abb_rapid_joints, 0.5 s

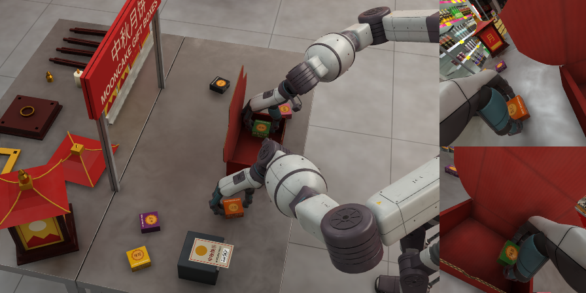R joints 67 43 -65 115 26 -80 65, 678 -115 868, 0 0 -100, 100 -1 0, 53, tips 21 20 153, 30 94 154, 6 94 154. L joints 101 47 -109 108 35 -71 102, 714 210 833, 0 0 -100, -93 -38 0, 59, tips 21 -18 153, 30 -98 155, 6 -98 155. Torso joints 498. Base. Camera 538 1250 2246, 14 -66 -74, -98 -21 0
T_ROB_R: MoveAbsJ [67.5,43.0,-65.0,114.5,26.5,-79.5,65.2], vmax, fine, tool0;
T_ROB_R: g_MoveTo 53.1;
T_ROB_R: Set_thumb [21.4,20.1,153.0];
T_ROB_R: Set_index [30.2,93.8,154.3];
T_ROB_R: Set_middle [5.5,93.6,154.4];
T_ROB_L: MoveAbsJ [100.8,46.8,-109.3,107.7,34.9,-70.7,102.1], vmax, fine, tool0;
T_ROB_L: g_MoveTo 59.4;
T_ROB_L: Set_thumb [21.3,-18.1,153.3];
T_ROB_L: Set_index [29.6,-97.7,154.7];
T_ROB_L: Set_middle [6.0,-98.0,154.6];
Set_torso [498.1];
Set_base [0.0,0.0,0.0];

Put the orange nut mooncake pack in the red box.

T_ROB_R: MoveAbsJ [65.3,42.5,-66.8,112.0,23.3,-75.8,66.3], vmax, fine, tool0;
T_ROB_R: g_MoveTo 55.3;
T_ROB_R: Set_thumb [21.3,19.0,153.1];
T_ROB_R: Set_index [30.2,94.9,154.4];
T_ROB_R: Set_middle [5.5,94.6,154.5];
T_ROB_L: MoveAbsJ [100.0,46.5,-109.4,107.1,34.1,-70.2,102.6], vmax, fine, tool0;
T_ROB_L: g_MoveTo 39.7;
T_ROB_L: Set_thumb [22.3,-27.1,152.4];
T_ROB_L: Set_index [29.6,-91.8,153.7];
T_ROB_L: Set_middle [6.0,-95.9,153.6];
Set_base [0.1,0.1,0.0];
